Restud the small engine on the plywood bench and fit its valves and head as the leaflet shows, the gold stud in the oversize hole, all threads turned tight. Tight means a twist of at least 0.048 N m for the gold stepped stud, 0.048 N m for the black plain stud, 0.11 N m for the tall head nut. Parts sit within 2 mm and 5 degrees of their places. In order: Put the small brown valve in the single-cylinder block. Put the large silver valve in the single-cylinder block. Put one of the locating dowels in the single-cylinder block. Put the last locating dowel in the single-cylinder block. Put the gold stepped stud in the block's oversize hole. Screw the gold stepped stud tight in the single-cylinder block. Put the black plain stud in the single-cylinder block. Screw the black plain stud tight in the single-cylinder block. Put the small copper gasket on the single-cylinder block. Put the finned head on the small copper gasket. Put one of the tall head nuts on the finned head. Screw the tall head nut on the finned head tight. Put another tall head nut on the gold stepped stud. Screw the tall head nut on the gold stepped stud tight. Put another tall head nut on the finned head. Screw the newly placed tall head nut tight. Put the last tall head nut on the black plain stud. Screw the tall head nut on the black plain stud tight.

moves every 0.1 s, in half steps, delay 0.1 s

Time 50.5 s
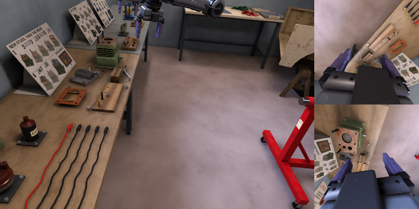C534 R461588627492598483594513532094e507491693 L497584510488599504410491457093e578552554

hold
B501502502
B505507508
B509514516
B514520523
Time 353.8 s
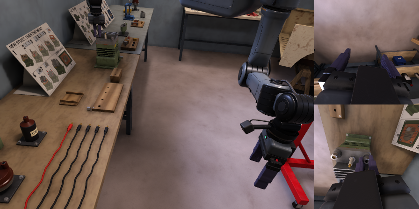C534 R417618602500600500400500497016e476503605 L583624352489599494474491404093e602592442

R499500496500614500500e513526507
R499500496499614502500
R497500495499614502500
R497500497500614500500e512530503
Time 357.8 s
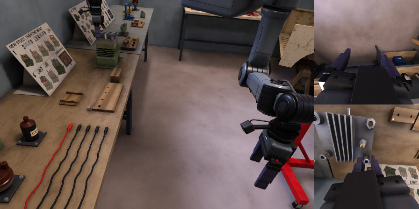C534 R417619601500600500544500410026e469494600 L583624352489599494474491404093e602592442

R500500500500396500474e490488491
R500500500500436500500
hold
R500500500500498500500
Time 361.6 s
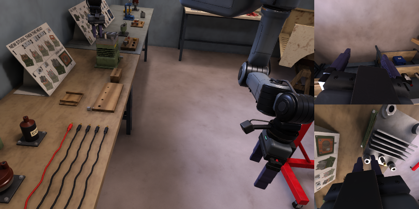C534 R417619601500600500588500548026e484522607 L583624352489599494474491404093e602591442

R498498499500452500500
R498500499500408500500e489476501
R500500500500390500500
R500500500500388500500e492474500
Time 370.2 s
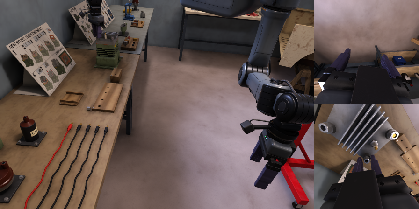C534 R417619601501600500579499439026e467492598 L583624352489599494474491404093e602592442

hold
hold
hold
hold
R500500500500546500500e510510509
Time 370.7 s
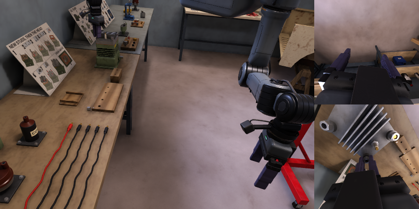C534 R417619601501600500580499440016e467492598 L583624352489599494474491404093e602592442

R500500500500590500500
R500500500500602500500
R500500500500604500500
R500500500500604500500e517514513
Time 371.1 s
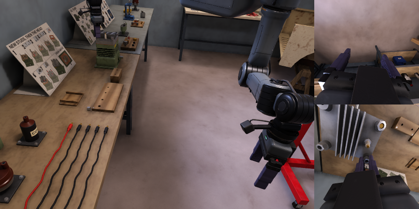C534 R417619601500600499527499404016e469495600 L582624352489599494474491404093e602592442

R502500499500604500500
R501500498500606500500
R501500498500604500500
R501500498500604500500e514520510
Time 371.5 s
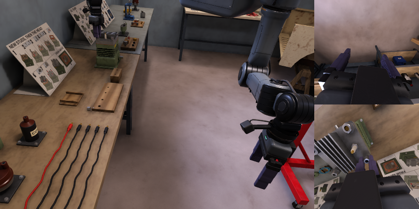C534 R417619602499600500448499414016e472498603 L582624352489599494474491404093e602592442

R501500496500604500500
R501500496500604500500
R501500496500604500500e513520507
R499500496500604500500
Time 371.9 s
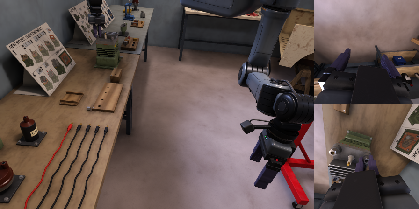C534 R417619602499600500402499478016e475503605 L582624352489599494474491404093e602592442

R499500496500604500500
R499500496500604500500e511526507
R497500495498604499500
R497500495499604502500
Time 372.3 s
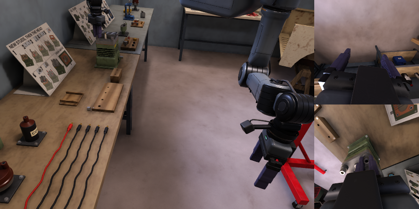C534 R417619602500600501417500556016e478508606 L583624352489599494474491404093e602591442

R497500497499606502500e511524505
R497500497498604501500
R497500497499604502500e514528504
R497500497499604502500
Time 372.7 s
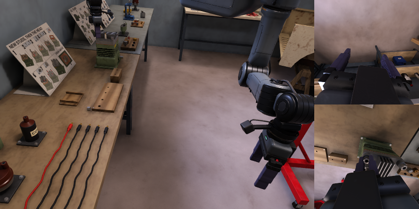C534 R417619602501600501483499599016e480513607 L583624352489599494474491404093e602591442

R496500499499602502500
R496500499499584502500e506526502
R496500499499564502500
R496500499499554502500
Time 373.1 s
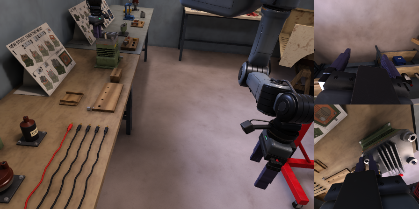C534 R417619601501600500551499586016e482518607 L583624352489599493474491404093e602592442

R496500499500552500500
R496500499500554500500
R496500501499554502500e506518500
R498500501501554502500
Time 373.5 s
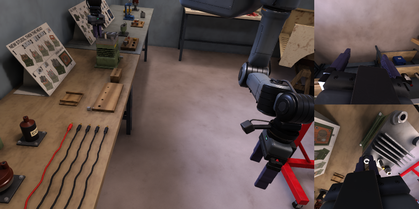C534 R417619601501600500581499559016e483521607 L583624352489599493474491404093e602592442

R498500499502552501500
R498500499500534500500
hold
hold
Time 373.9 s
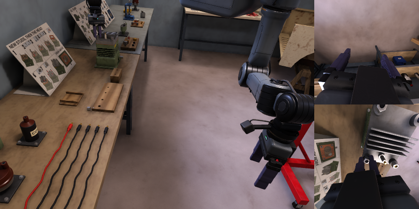C534 R417619601501600500595499533018e484523607 L583624352489599494474491404093e602592442

R498500499500502500510
R498500499500500500509
hold
hold
hold
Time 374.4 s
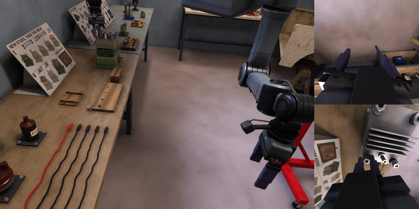C534 R417619601501600500595499533027e483523607 L583624352489599493474491404093e602592442

hold
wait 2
R500494500500488500500
R500486500499472502500e507496504
R499476498503460505500e513490507
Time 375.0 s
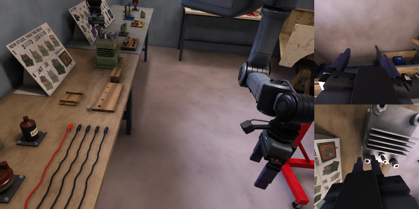C534 R417618601501600500592499539027e484522607 L583624352489599493474491404093e602592442

R500470492509452506500e520484510
R498468483515446512500e532486513
R497470472520446520503
R500478461525446523500
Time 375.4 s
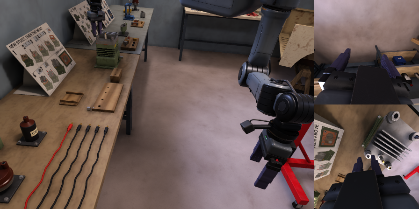C534 R416612599491599508571501571027e491519610 L582624352489599494474491404093e602591442

R501484449529444524500
R502490438531442523500
R504496431532438519500e513492506
R508500422531434515500e500492500
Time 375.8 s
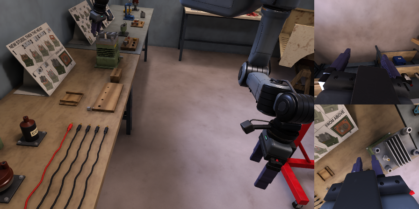C534 R417608586468592520533491594030e496516612 L583624352489599493474491404093e602591442

R511504412531430508500e482488497
R514510402529426501500e461484492
R513516396528424495500e440486484 Le500498500
R516522393529422491500e424490476
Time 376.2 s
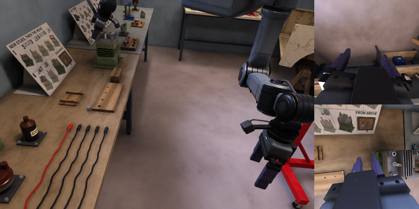C534 R419610566452586519480469593030e487513610 L583624352489599493474491404093e602592442

R515524390527422491500e405480462
R517526391527420493500e391468444
R518530387527420493500e387484433
R518534385524420494500e402502426
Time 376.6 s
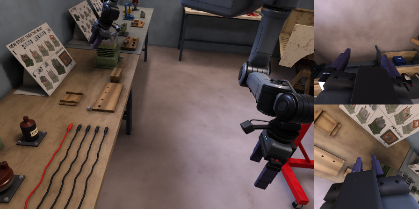C534 R423616541449586507430454555030e464509598 L582624352489599494474491404093e602591442

R516536386523420498500
R517540391525420500500
R515542390525422500500
R514544394523422498500e441530412
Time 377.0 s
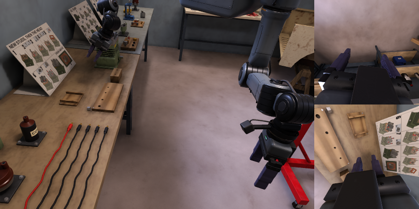C534 R427624516451587493413450496030e447515580 L583624352489599493474491404093e602592442

R512544402522424494500
R509546411522428489500
R511548420524432481500
R511546428521436475500
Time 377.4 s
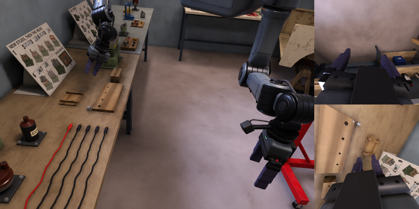C534 R429635495464592483429462440030e436520560 L582624352489599493474491404093e602592442

R508546438518440472500
R506546448516444469500e480512412
R502548453517446467500e484514403
R499550458513448466500e492524397
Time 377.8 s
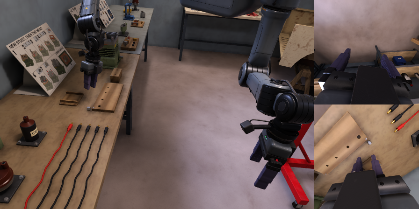C534 R431646481493599487459485410030e432523539 L583624352489599493474491404093e602592442

R499552467511450466500
R495550478508458469500
R494546484505468474500e519550428
R496536491502480484500e518544455
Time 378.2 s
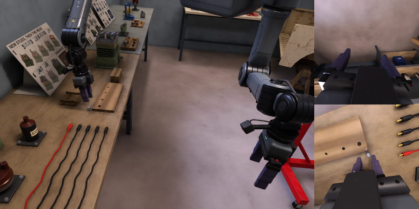C534 R430657474520598497491499400030e434532519 L583624352489599493474491404093e602592442

R499526496502490492500
hold
R498502499
hold
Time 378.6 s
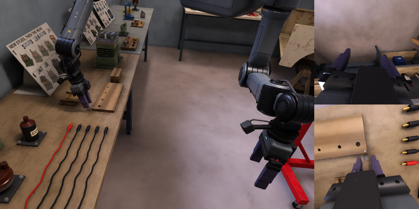C534 R430662473526597500499500400030e436536515 L583624352489599493474491404093e602592442

hold
R500516500500498500500
R500530500500494500500
R504532501
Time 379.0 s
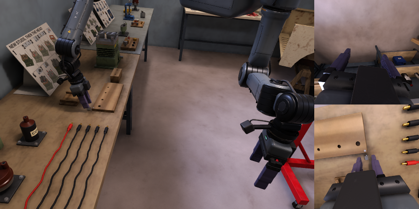C534 R430664473526597500500500400030e437539513 L582624352489599494474491404093e602592442

R502524501
R499512502
hold
hold
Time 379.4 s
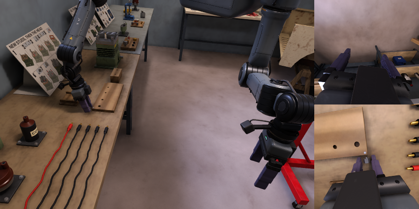C534 R430668474526597501501500400030e439541512 L583624352489599493474491404093e602592442

R501500498498500499470
hold
hold
hold
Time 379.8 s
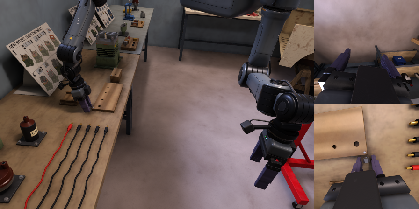C534 R430668473526597500501499400025e438541512 L583624352489599494474491404093e602592442

hold
hold
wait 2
R499492502501500502500
R498482501
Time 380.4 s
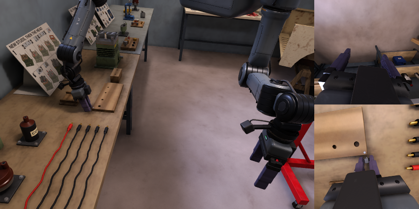C534 R430668473526597500501500400018e438540513 L583624352489599493474491404093e602592442

R492474498500500508500
R491470495500500516500
R486470496499500527500
R485472496499500535500
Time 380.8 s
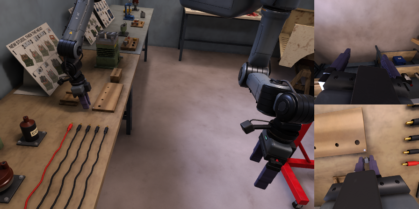C534 R428662473516599500501500400018e435534518 L582624352489599494474491404093e602592442

R483478495501500544500e494490530
R482484497501500550500e499500520
R487488501499500551500e499500502
R489492501499500551500
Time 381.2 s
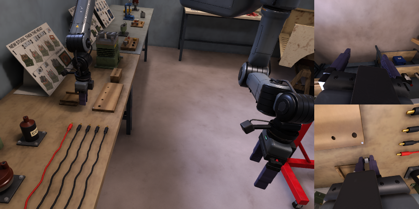C534 R424658472482598500501500400018e434532522 L583624352489599494474491404093e602592442

R491498504499500551500
R495504505501500552500
R500516506499500549500
R502524507499498543500
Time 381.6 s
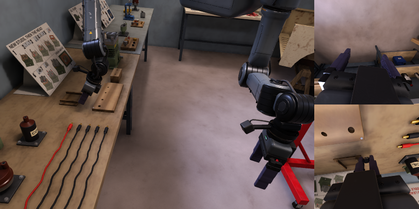C534 R423658473446584499501500400018e437540515 L582624352489599494474491404093e602592442

R504530507501500535500
R504530507500500525500
R503526503501500513500
R499518502501500504500
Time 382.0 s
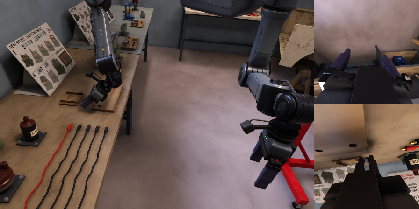C534 R424664475428569499502500400018e444550510 L583624352489599493474491404093e602592442

R500510500499500502500
hold
hold
hold
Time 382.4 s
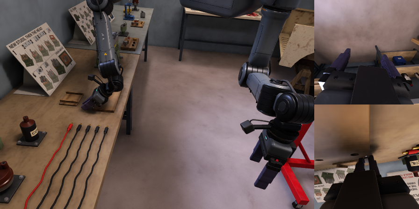C534 R424666475427568499501500400018e444551509 L583624352489599493474491404093e602592442

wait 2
R500504500
R500506500
R500506500
R500506500
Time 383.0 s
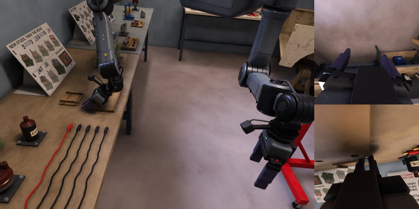C534 R424667475427568499501500400018e445551509 L583624352489599493474491404093e602592442

hold
R500500500
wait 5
R500500500500500500511
hold
hold
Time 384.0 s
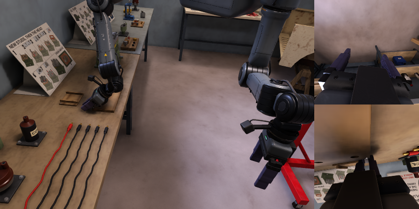C534 R424667475427568499501500400018e445551509 L583624352489599493474491404093e602592442

hold
R502500501
hold
hold
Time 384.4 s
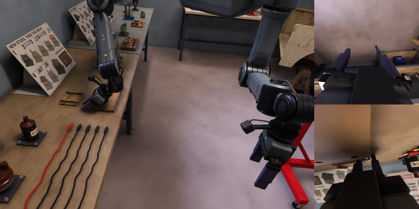C534 R424667475427568499501500400029e445551509 L583624352489599493474491404093e602592442

hold
R499494502
R500486500
R498474499499498496500
R499464498501494490500
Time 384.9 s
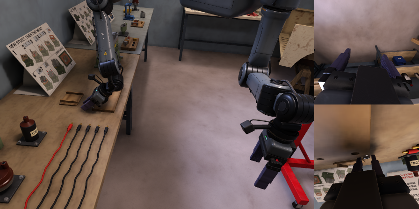C534 R424664475428569498502500400029e443549511 L583624352489599494474491404093e602592442

R497456497501488482500e462440535
R499454498503480474506e457430559
R497458497507472467500e463434577
R497468495509468459500e474446582
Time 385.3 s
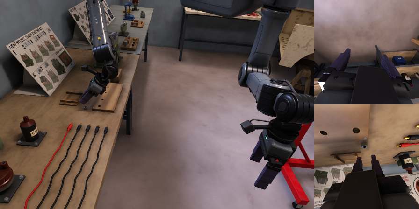C534 R424654474443582491517501401032e435535523 L582624352489599494474491404093e602592442

R497484495513466458500e488468569
R499500498516466457500e495482534
R506516502518470457500
R508524502517474459500
